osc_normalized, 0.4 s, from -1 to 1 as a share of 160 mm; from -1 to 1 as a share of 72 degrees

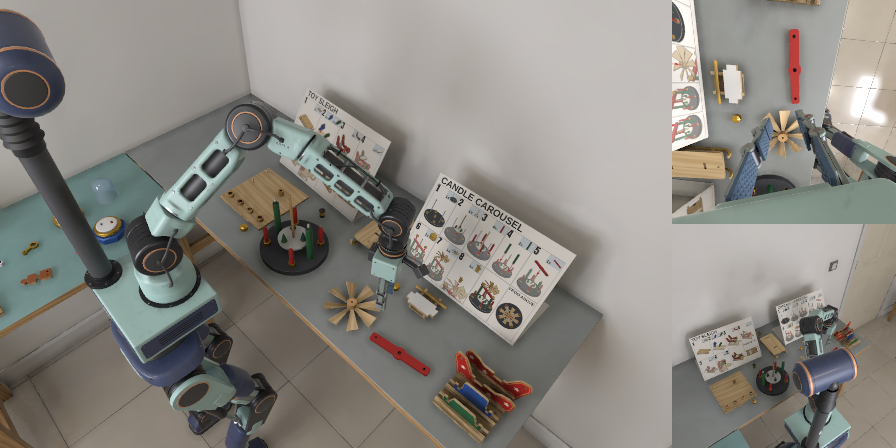R 415 -373 165, -1 0 -100, -93 -37 1, 43. Base. Camera -143 -784 1148, 47 50 -73, 73 -68 0

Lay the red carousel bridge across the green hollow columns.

[-0.057, -0.502, -0.298, -0.002, 0.007, -0.147, 0.38, 0.000, 0.000, 0.000]
